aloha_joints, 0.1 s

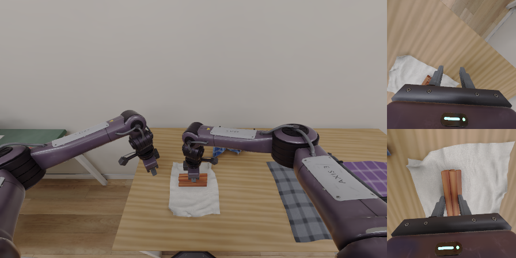R joints 77 9 -103 74 -73 -9 65, 471 0 873, -1 -1 -100, -100 0 1, 31. L joints 70 41 -82 92 -84 -15 79, 481 192 923, 0 0 -100, 86 50 0, 40. Torso joints 820. Base. Head 0 45. Camera 139 3 1533, 70 0 -71, 0 -100 0
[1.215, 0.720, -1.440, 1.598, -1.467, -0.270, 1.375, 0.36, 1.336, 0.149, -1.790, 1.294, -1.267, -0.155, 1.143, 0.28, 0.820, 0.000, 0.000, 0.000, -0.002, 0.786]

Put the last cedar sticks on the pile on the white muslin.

[1.215, 0.720, -1.440, 1.598, -1.467, -0.270, 1.375, 0.36, 1.316, 0.139, -1.802, 1.268, -1.242, -0.164, 1.125, 0.24, 0.820, 0.000, 0.000, 0.000, -0.001, 0.786]
